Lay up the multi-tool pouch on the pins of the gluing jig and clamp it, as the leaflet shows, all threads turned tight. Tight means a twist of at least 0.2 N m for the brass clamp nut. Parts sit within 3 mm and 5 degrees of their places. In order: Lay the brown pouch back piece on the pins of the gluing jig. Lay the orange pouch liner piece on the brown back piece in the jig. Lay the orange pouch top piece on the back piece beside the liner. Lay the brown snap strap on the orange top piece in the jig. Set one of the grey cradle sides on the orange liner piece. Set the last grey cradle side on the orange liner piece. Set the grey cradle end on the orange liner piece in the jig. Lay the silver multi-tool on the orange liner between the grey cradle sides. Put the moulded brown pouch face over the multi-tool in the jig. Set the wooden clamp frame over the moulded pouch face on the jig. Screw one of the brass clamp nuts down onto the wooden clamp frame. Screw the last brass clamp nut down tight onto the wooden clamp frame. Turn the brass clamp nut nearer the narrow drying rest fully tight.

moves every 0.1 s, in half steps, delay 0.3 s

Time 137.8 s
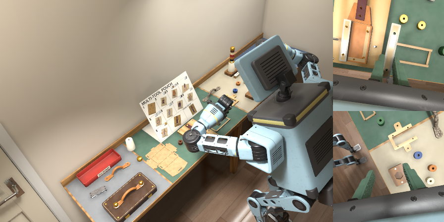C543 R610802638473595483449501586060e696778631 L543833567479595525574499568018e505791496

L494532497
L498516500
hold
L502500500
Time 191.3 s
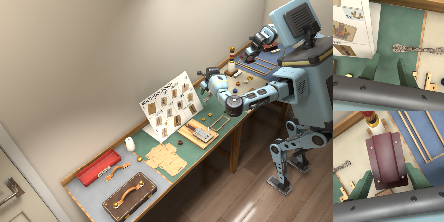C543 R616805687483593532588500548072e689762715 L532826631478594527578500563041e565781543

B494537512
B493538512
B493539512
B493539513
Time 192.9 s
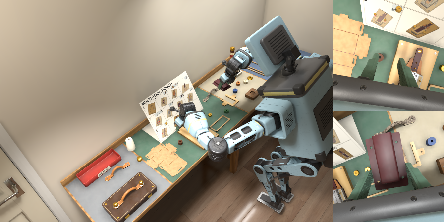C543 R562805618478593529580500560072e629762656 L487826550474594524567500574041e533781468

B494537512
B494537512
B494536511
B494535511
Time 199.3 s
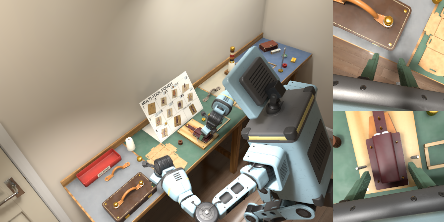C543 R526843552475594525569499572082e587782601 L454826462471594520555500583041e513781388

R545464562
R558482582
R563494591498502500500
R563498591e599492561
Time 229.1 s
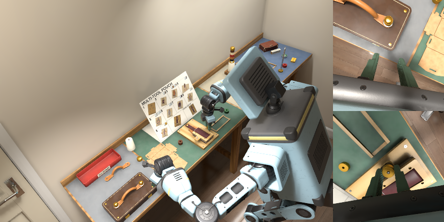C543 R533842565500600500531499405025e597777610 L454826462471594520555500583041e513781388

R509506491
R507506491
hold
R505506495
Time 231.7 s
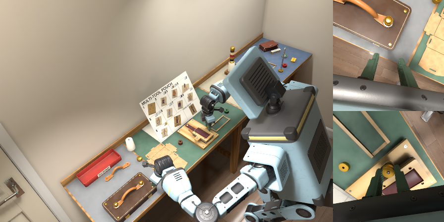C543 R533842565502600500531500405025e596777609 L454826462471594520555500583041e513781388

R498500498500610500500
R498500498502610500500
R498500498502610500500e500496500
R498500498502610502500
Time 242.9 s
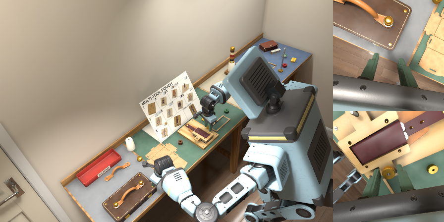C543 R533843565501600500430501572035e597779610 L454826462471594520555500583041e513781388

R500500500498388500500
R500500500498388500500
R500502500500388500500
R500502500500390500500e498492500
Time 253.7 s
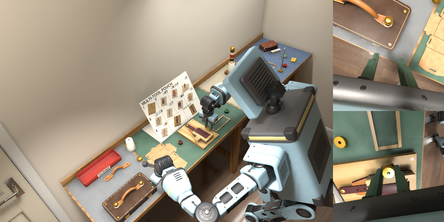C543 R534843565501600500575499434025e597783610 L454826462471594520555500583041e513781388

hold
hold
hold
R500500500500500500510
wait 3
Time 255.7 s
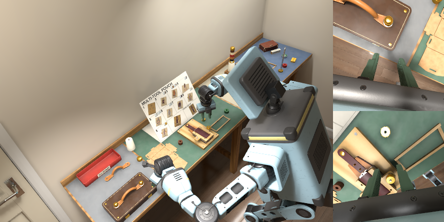C543 R531833578501600500592499540035e600778613 L454826462471594520555500583041e513781388

R493508537500398500500e509502505
R493514537500398502500e507504505
R495520536502398502500
R496526532502400500500
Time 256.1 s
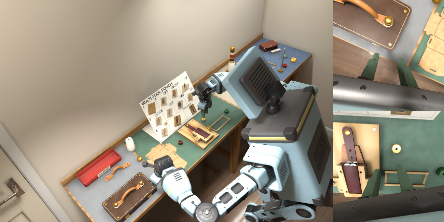C543 R529834588500600500531500595035e603777614 L454826462471594520555500583041e513781388

R497532522500418500500
R497538512500440500500
R499526508502466500500
R500510502
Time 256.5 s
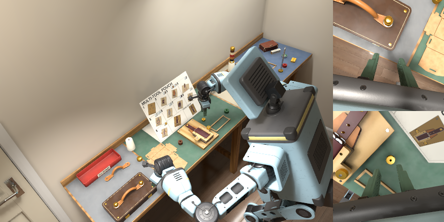C543 R528840594500600499462501592035e604780615 L454826462471594520555500583041e513781388

R500502500500498500500
hold
hold
R500516498
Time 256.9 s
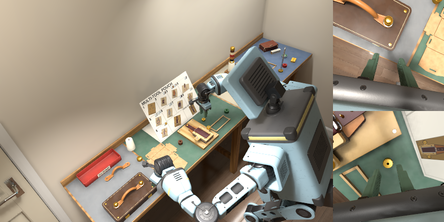C543 R528843595500600500448500585035e604781614 L454826462471594520555500583041e513781388

R499534496
R500544498
R500542500
R500532500
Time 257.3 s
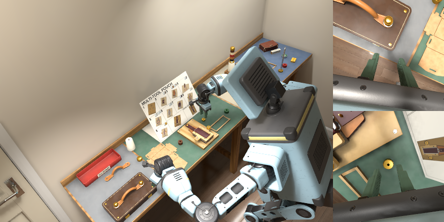C543 R528847595500600500448500585035e603783614 L454826462471594520555500583041e513781388

R498520500
R500510500
hold
hold
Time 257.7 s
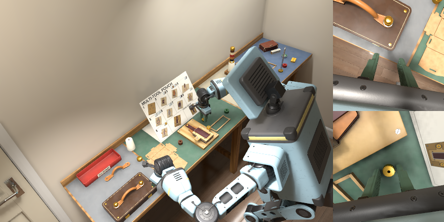C543 R528854595500600500448500585035e603787613 L454826462471594520555500583041e513781388

hold
R500500500500500500485
hold
hold
hold
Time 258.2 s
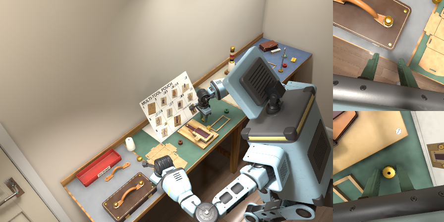C543 R528854595500600500448500585032e603787613 L454826462471594520555500583041e513781388

R500490500500500500494
R500472500
R498446498500496500500
R499424494500486500500
R494420483500466500500
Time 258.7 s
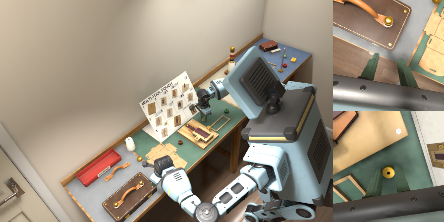C543 R528853595500600500448500585025e603785614 L454826462471594520555500583041e513781388

R488436468500436498500
R483458456500416498500e472472482
R482474451502410500500
R480486447500408500500
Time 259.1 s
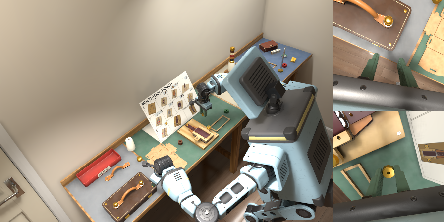C543 R527838592499600500433500574025e602778613 L454826462471594520555500583041e513781388

R481494445500406500500
R481498445500406500500
R480498447502408500500
R479500447502408498500
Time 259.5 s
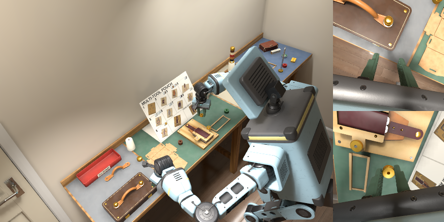C543 R523832581500600500401500514025e595776609 L454826462471594520555500583041e513781388

R479500445500406498500
R481500445500406500500
R481500445500408500500
R481500445502408500500
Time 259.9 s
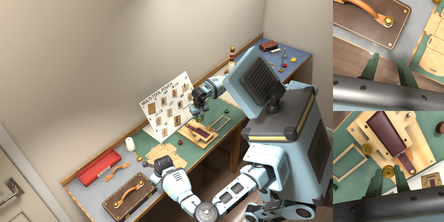C543 R519832571500600500411500455025e590776604 L454826462471594519555500583041e513781388

R481502445502406500500
R479504445500408500500
R479510443500410500500
R480516449502428500500
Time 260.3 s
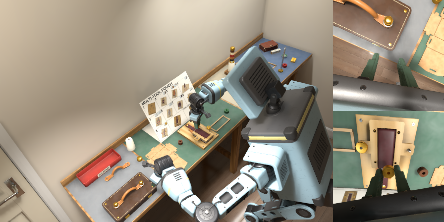C543 R515832559500600500461500408025e583776597 L454826462471594519555500583041e513781388

R486522464502456500500
R492520481500478500500
hold
R500502498500498500500
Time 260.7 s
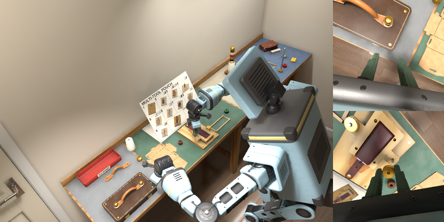C543 R511835546499600500528500404025e577778587 L454826462471594520555500583041e513781388

hold
hold
hold
hold
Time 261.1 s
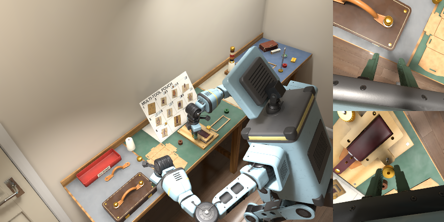C543 R510837544499600500534500406025e576778586 L454826462471594520555500583041e513781388

R504500502
R510502503
R512502503500500498500
R512504503
R512504503498500498500
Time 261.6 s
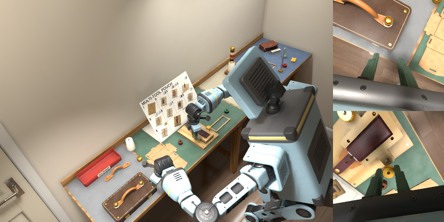C543 R511837544499600500534500406025e577778587 L454826462471594520555500583041e513781388

R510504503
R508502503
R506504503
R504508502
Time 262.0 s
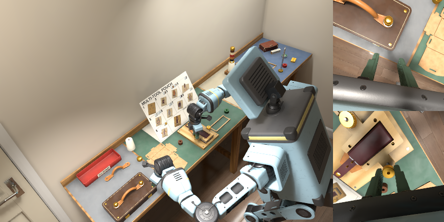C543 R513838545501600499534499406025e578779589 L454826462471594520555500583041e513781388

R500512500
R500512500
R500512500
R500510500
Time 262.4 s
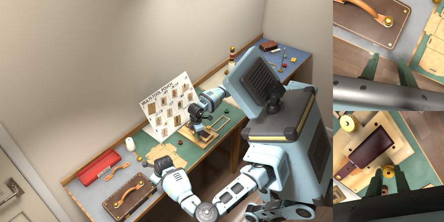C543 R514839545501600499534499406025e578780589 L454826462471594520555500583041e513781388

R500510500
R500508500
hold
R500500500
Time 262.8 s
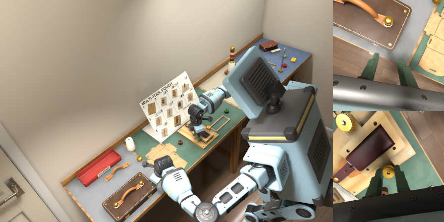C543 R514842545501600499534499406025e578781589 L454826462471594520555500583041e513781388

hold
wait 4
R500500500500546500500
R500500500502592500500
R500500500502608500500
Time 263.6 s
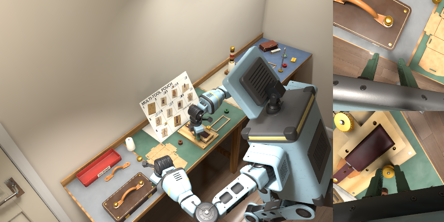C543 R514842545501600499534499406025e578781589 L454826462471594520555500583041e513781388

R500500500500610500500
R500500500500610502500
R502500500502610502500
R502500500500610500500
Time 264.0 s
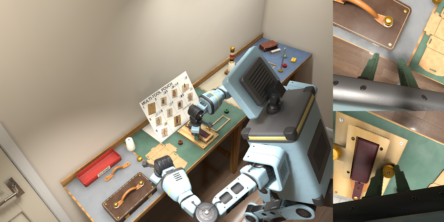C543 R514842545501600500461500408025e578782589 L454826462471594520555500583041e513781388

R502500500500610500500
R502500500500610500500
R502500500500610500500
R502500500500610500500
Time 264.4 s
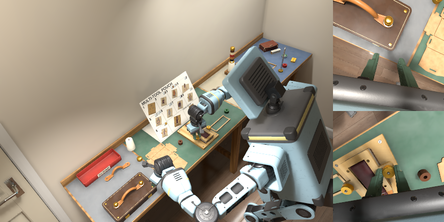C543 R514842545501600500410501457025e578783589 L454826462471594520555500583041e513781388

R502500500500610502500
R502500500502610502500
R502500500500610500500
R502500500500610500500
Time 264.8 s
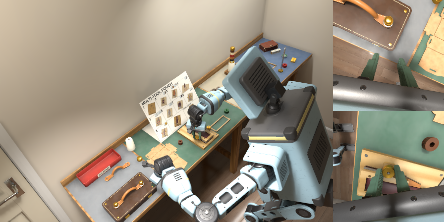C543 R514842545501600499412501547025e578784589 L454826462471594520555500583041e513781388

R504500501500610500500
R504500501500610500500
R504500501500610500500
R504500499500610500500
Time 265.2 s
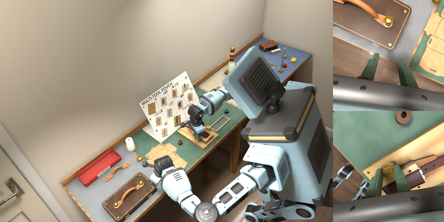C543 R514842545500600500465501594025e579786589 L454826462471594520555500583041e513781388

R504500499500610500500
R504500499500610498500
R502500498500610498500
R502502498500610500500
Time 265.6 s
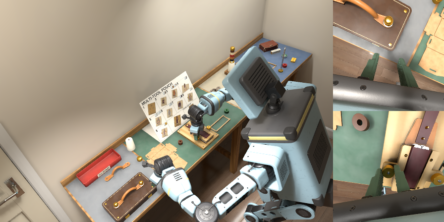C543 R514842546500600500554500584025e579788589 L454827462471594520555500583041e513781388

R502502498500610500500
R502502498500610500500
R502502498500610500500
R502502498500610502500
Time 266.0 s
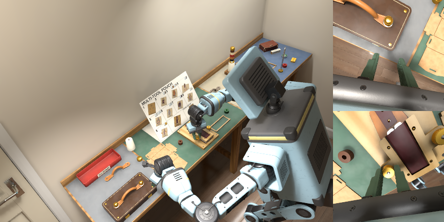C543 R514842546501600500599499517025e579790588 L454826462471594520555500583041e513781388

R502502498500604502500
R502502498500564500500
R502500498500522500500
hold
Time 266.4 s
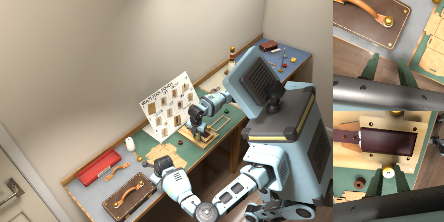C543 R514842546500600500585500448025e579792588 L454826462471594520555500583041e513781388

hold
R502502498498454498510
R502502498498406498500
R500500498500388500500
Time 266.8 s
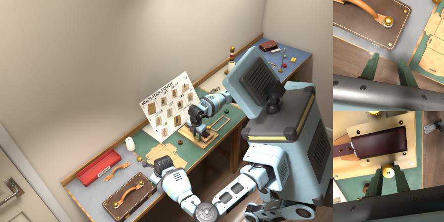C543 R514842546500600500574500432025e579793587 L454826462471594520555500583041e513781388

R500498500500388500500
R500500500500390498500
R500500502500390500500
R500500500500388500500
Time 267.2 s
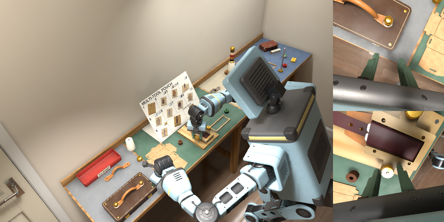C543 R514842545501600500600499491035e579791588 L454826462471594520555500583041e513781388

R500500500500388498500
R498498500500390498500
R500500500498390500500
R500500500498388500500
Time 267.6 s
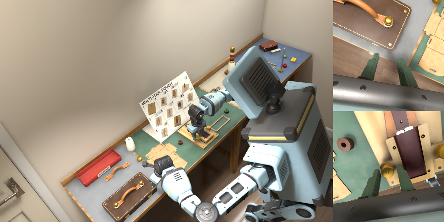C543 R514842545501600500566499575035e579788588 L454826462471594520555500583041e513781388

R500500502500388500500
R500500500500388500500
R500500500500388498500
R500498500500390498500
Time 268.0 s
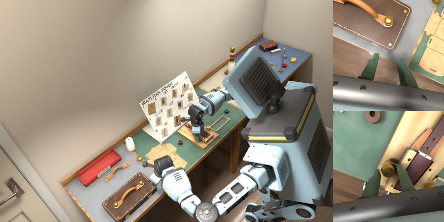C543 R514842545501600500498500600035e579787589 L454826462471594520555500583041e513781388

R500500500500390500500
R500500500498388500500
R500500502498388500500
R500500502500390500500
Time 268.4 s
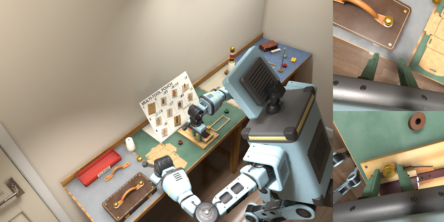C543 R514842545501600500425501566035e578785589 L454826462471594520555500583041e513781388

R500500500500390500500
R500500500500388498500
R500500500500388498500
R500500500500388500500
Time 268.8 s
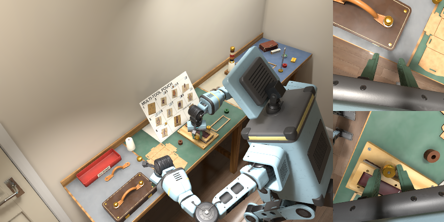C543 R514842545500600499402500478035e579784589 L454826462471594520555500583041e513781388

R500500500500388500500
R500500500500390500500
R500500500500390498500
R500500500500388498500
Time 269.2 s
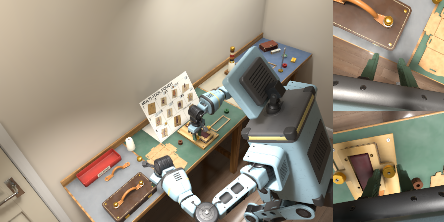C543 R514842546501600500452500412035e578783589 L454826462471594520555500583041e513781388

R500500500500396500500
R500500500500436500500
R500500500500476500500
hold
